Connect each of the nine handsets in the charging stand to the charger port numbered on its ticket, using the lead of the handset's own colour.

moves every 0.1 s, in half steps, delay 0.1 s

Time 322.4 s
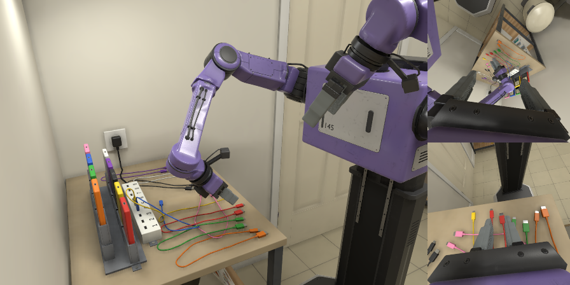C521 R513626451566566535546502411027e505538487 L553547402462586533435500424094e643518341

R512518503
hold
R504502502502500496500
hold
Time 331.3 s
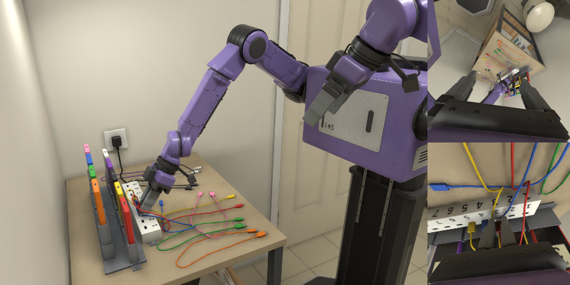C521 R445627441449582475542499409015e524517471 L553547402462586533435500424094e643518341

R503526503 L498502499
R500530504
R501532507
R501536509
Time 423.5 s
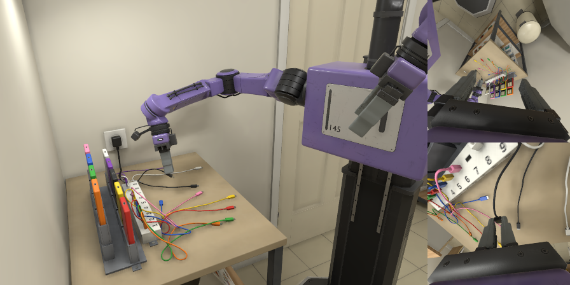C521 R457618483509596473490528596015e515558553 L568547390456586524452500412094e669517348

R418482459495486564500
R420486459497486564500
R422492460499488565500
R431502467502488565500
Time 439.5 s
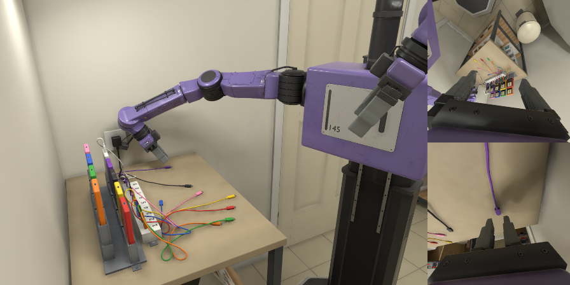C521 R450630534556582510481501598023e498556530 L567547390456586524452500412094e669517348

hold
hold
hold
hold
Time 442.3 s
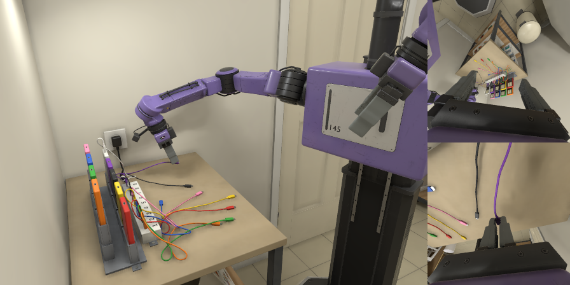C521 R459619509526596499475508597011e515556554 L568547390456586524452500412094e669517348

R414424415476494565500
R414422415476494565500
R413420417478494565500
R413418417478494565500
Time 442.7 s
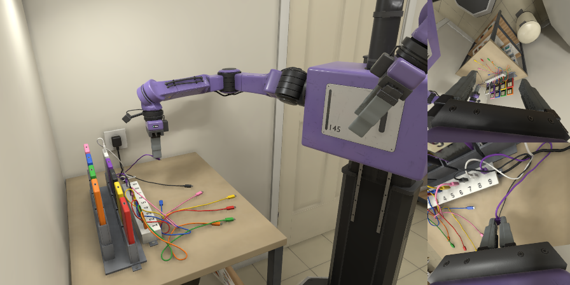C521 R445607495492599486469511594011e515556554 L567547390456586524452500412094e669517348

R413418417480494566500
R415418418480494567500
R418426422482496568500
R421442429484496568500
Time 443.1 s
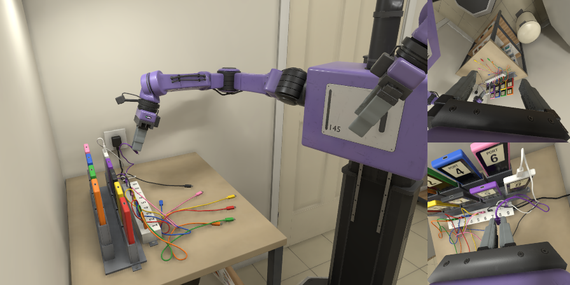C521 R431594482459588475462509592011e514555553 L567547390456586524452500412094e669517348

R429470443484498568500
R439498456484498564500
R457522470489496551500
R473538481492496533500
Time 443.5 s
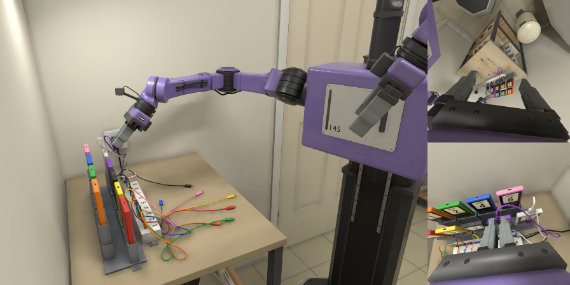C521 R419589472431565468460502591011e514555553 L568547390456586524452500412094e669517348

R488534490
R494524497
hold
hold
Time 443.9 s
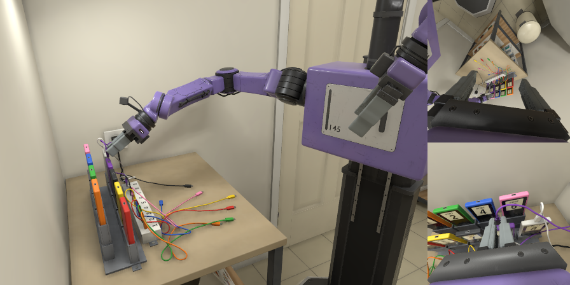C521 R417593471425556465458500591011e514555552 L567547390456586524452500412094e669517348

hold
hold
hold
R500502500500500502500
R500506500499502506500
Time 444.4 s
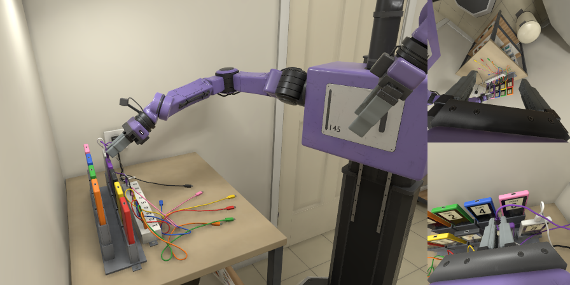C521 R417594471425556465458500591011e514555552 L567547390456586524452500412094e669517348

R502508502499502508500
R502510500
R502510500
R502512500
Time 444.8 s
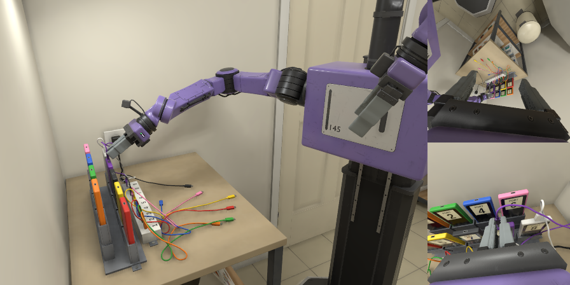C521 R417595471423553465459499591011e514556553 L568547390456586524452500412094e669517348

R500514500
R500516500
R500518500
R500520500
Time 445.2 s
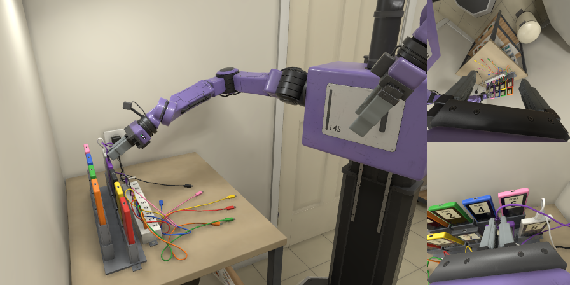C521 R417596471422552465459499591011e514556553 L568547390456586524452500412094e669517348

R500524500
R498526502
R498528502
R498528502
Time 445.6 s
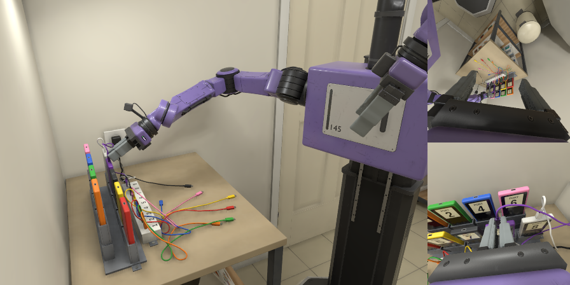C521 R417597471422551465459499591011e514556553 L568547390456586524452500412094e669517348

R498528502
R500530502
R496504501501500496500
hold
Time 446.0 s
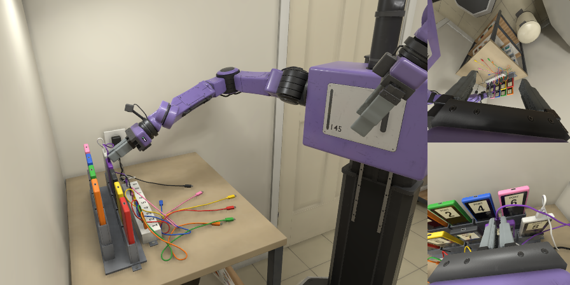C521 R417597471421550465459499591011e514556553 L568547390455586524452500412094e669517348

hold
hold
R500504502
hold
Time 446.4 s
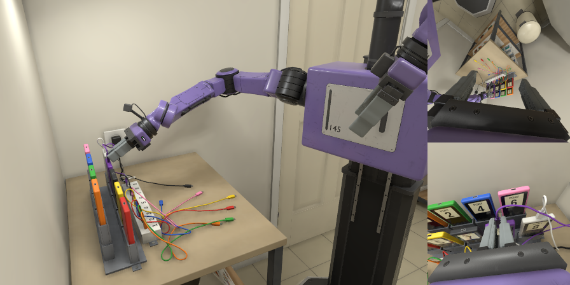C521 R417597471422552465459500591011e514556553 L568547390456586524452500412094e669517348

R500506502503500496500
hold
R500508502
hold
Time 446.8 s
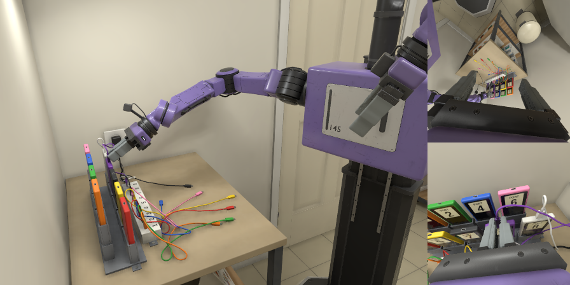C521 R417597471422552465458500591011e514556553 L568547390456586524452500412094e669517348

hold
R498506502500500498510
R502500502500500498508
R517480507
R538462517500500498500
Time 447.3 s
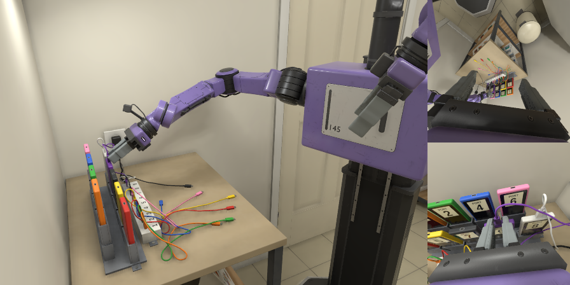C521 R418598471423553465458500591019e515557553 L567547390456586524452500412094e669517348

R557458524499500492500
R566468528499500484500
R574488531498502463500
R581506533496502444500
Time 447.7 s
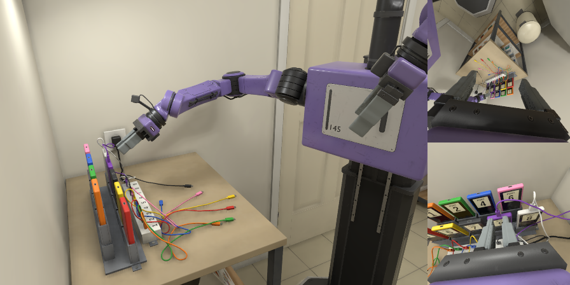C521 R427592476427559465459504591019e522561559 L568547390456586524452500412094e669517348

R590516532496504430500
R596522531497504424500
R598526534500506423500
R594530533504508423504
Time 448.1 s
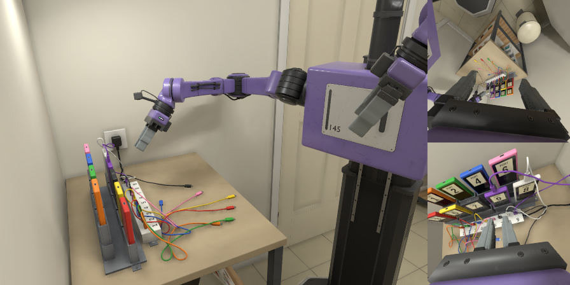C521 R442595481454582466467520592019e525562560 L568547390456586524452500412094e669517348

R586540532506510422500
R578552528510512423500
R569564525512514423500
R561572521516514424500
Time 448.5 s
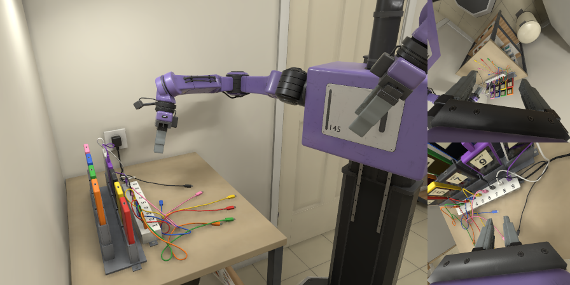C521 R455603486490595471483527595023e522559559 L568547390456586524452500412094e669517348

R557576520520514424500
R553578522522514425500
R551576521525514427500
R549572521527514430500
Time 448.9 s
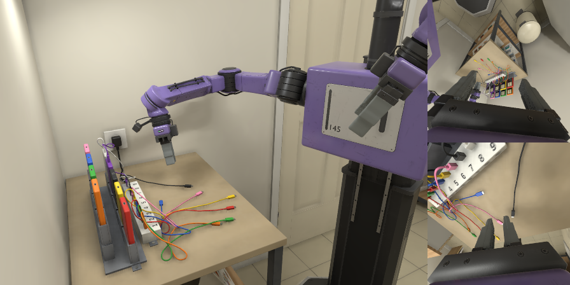C521 R464616490528594481501519598023e513555552 L568547390456586524452500412094e669517348

R545566518531512430500
R540558517534512433500
R534550514536510433500
R528542511535508439500
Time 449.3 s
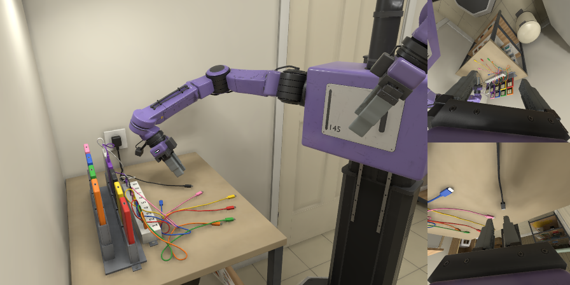C521 R471626493562578494511498599023e502552539 L568547390456586524452500412094e669517348

R519528507526504456500
hold
hold
hold
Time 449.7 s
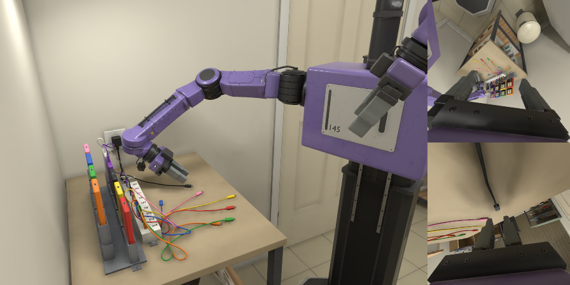C521 R473629494576565501511484598023e497553528 L567547390456586524452500412094e669517348

hold
hold
hold
R503514505484500507500
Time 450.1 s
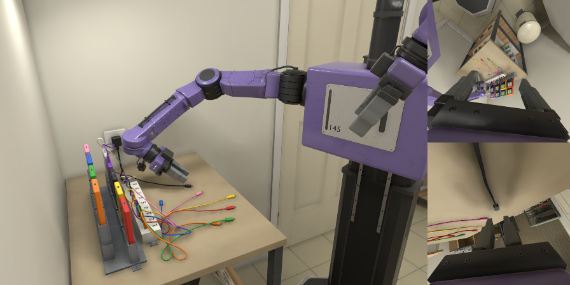C521 R473629494576565502511484598023e497553528 L567547390456586524452500412094e669517348

R506526509469500515500
R510534512469500513500
R509534508480500509500
R506530503
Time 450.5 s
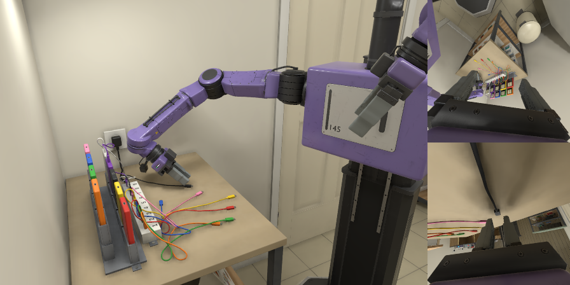C521 R474634496572569492512499599023e500555534 L568547390456586524452500412094e669517348

R504524499
R502516498
R502508500500500500477
hold
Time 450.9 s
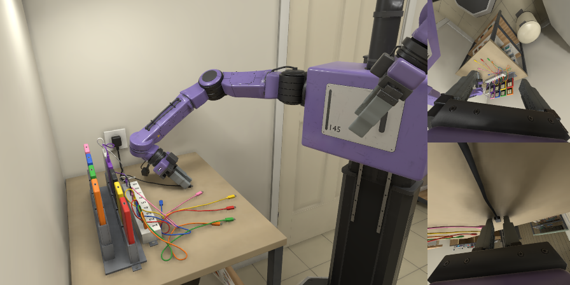C521 R475637495571570491512500599011e499555533 L568547390456586524452500412094e669517348

hold
hold
R500500500
R498482500500500502500
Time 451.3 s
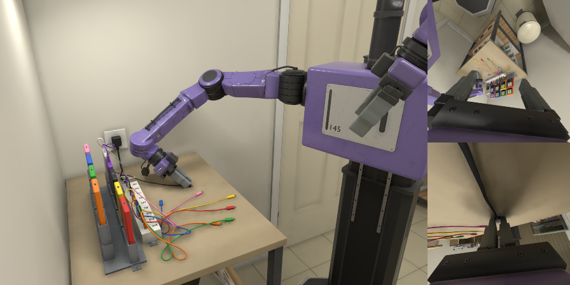C521 R475637495571569492512500599011e499555533 L568547390456586524452500412094e669517348

R494460499497500506500
R489436496490498521500
R481424491483496538500
R472420477479494551500
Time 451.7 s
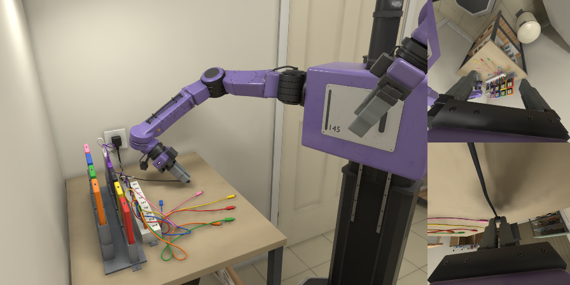C521 R473629495565576489511505599011e504553541 L567547390456586524452500412094e669517348

R458422462476492557500
R445428443477490559500
R433432431479490559500
R428432424481488562500
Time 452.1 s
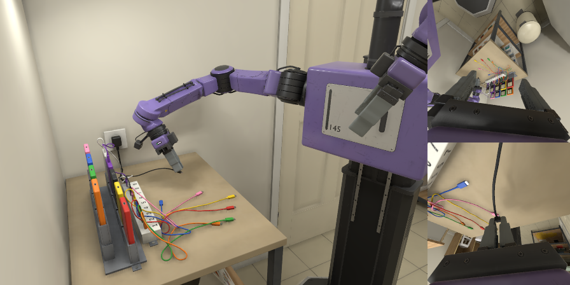C521 R465617487538590481501520598011e510553548 L568547390456586524452500412094e669517348

R425432421483488562500
R425430421484488564500
R423430421488488565500
R423430421490488565500
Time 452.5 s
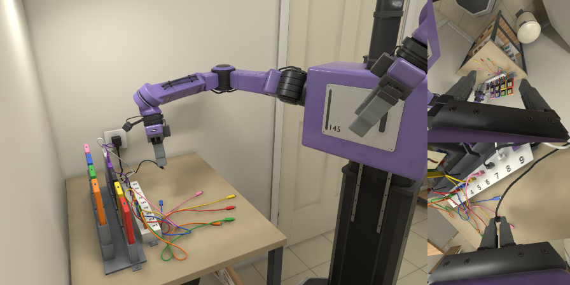C521 R453606474507596474486526595011e509551548 L568547390456586524452500412094e669517348

R423428421492488566500
R425428421494488566500
R424428423496488566500
R428438428500488567500
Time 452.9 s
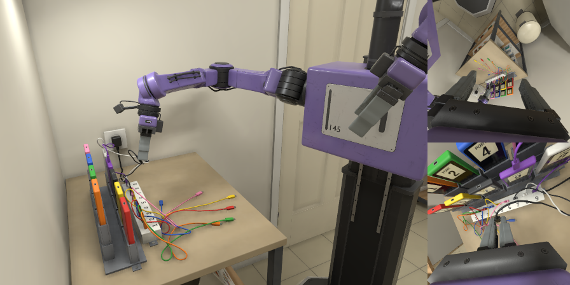C521 R441594462474592470471522593011e506548544 L568547390456586524452500412094e669517348

R428454436502490565500
R436482450504492566500
R444508463505492564500
R460530476505494550500e494516497
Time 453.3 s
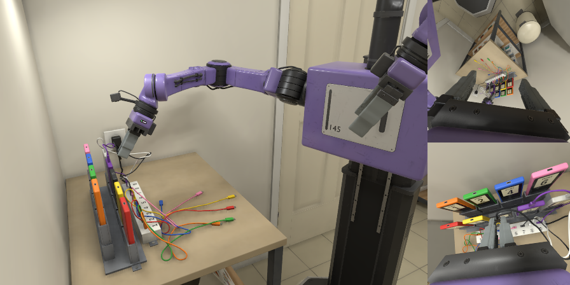C521 R430589453444578470461507592011e504547541 L568547390456586524452500412094e669517348

R474542485503496531500
R487536492501498514500
hold
R498510500
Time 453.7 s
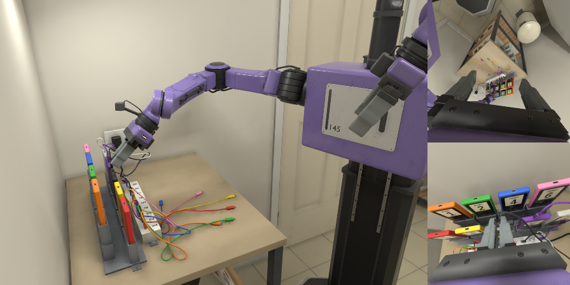C521 R426594451435570470458501591011e503549540 L567547390456586524452500412094e669517348

hold
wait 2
R500502500
R502506500502500500500
R504510503
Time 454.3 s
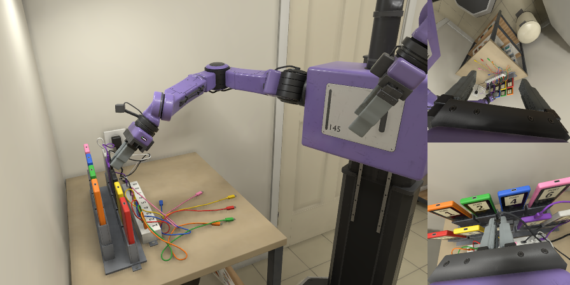C521 R426595451435570470458500591011e503549540 L567547390456586524452500412094e669517348

R504512503
R502512502
R500512500
R500514500
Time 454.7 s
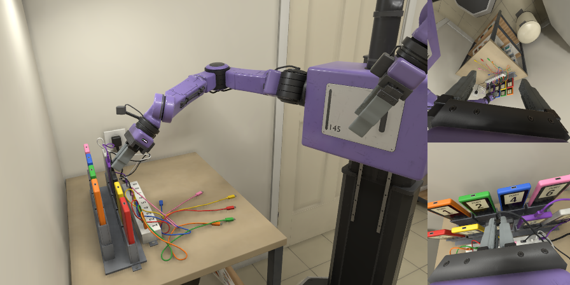C521 R427597451435570470458500591011e503549540 L568547390456586524452500412094e669517348

R500516500
R500518500500500498500
R500522500
R498524502
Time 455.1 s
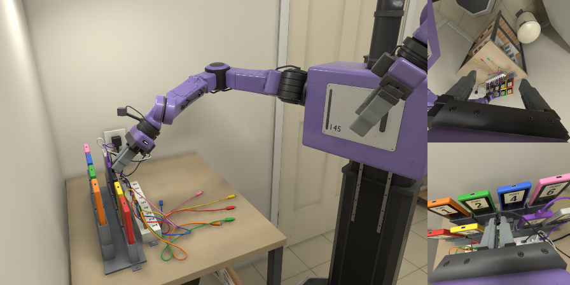C521 R427597451434569470458500591011e503549540 L568547390456586524452500412094e669517348

R498526502
R498528502
R498528502
R500528502
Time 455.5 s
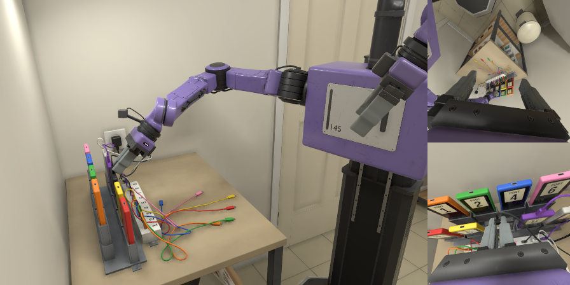C521 R427599451434568470458500591011e503550540 L568547390456586524452500412094e669517348

R498504500503500496500
hold
hold
hold
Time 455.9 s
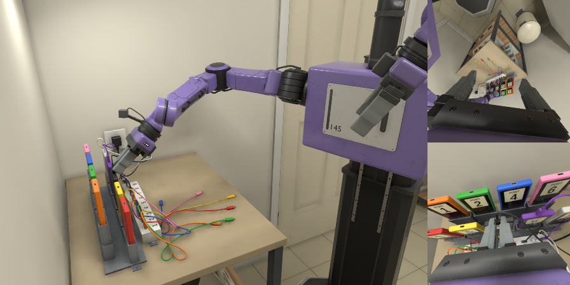C521 R427599451434569470458500591011e503549540 L568547390456586524452500412094e669517348

hold
hold
R500506502500500498500
hold
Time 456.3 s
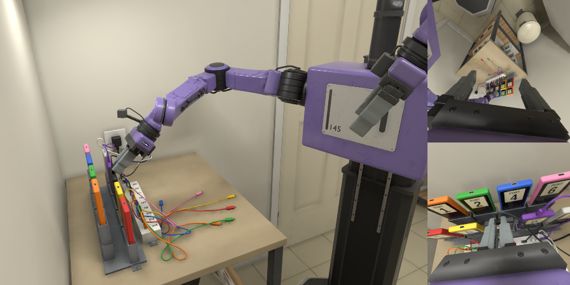C521 R427599451434569470458500591011e503549540 L568547390456586524452500412094e669517348

hold
R498506502500500498510
R502500502500500498508
R517484509
R534460514500500498500
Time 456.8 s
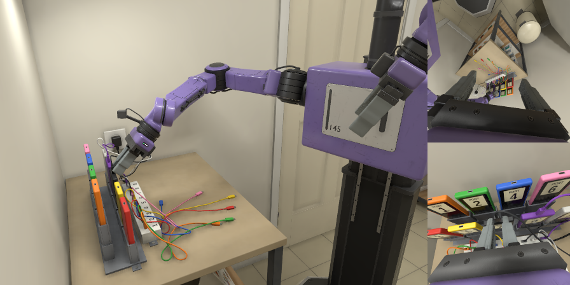C521 R427599452435570470458500591019e504550541 L567547390456586524452500412094e669517348

R551452519497504493500 L502500500
R557458520493512484500
R562478519485524471500
R562496515477536459500
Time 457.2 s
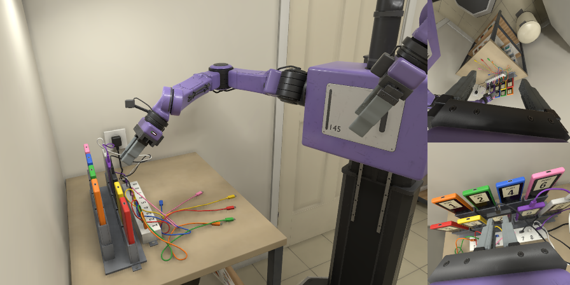C521 R436592455438573471463506593019e507550546 L568547390456586524452500412094e669517348

R565510514474546451500
R567514512473550446500
R567516512477554445500
R569516512479556445500
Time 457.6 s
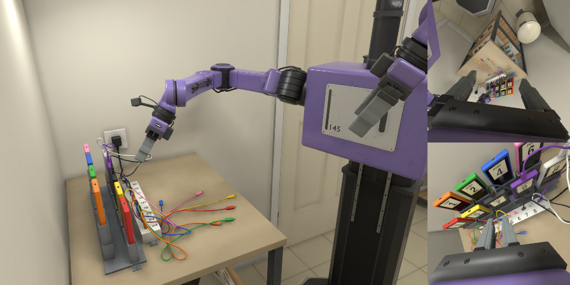C521 R446594457453584474493526596019e509550547 L568547390456586524452500412094e669517348

R569516512483558446500
R569516512485560447500
R567518512489560449500
R567518512493562450504
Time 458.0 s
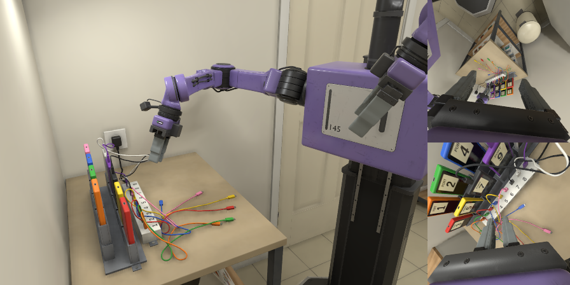C521 R457596459471593478533531589019e509550547 L568547390456586524452500412094e669517348

R565522510497564451500
R564524505499564451500
R561530501503566452500
R559534498507566452500
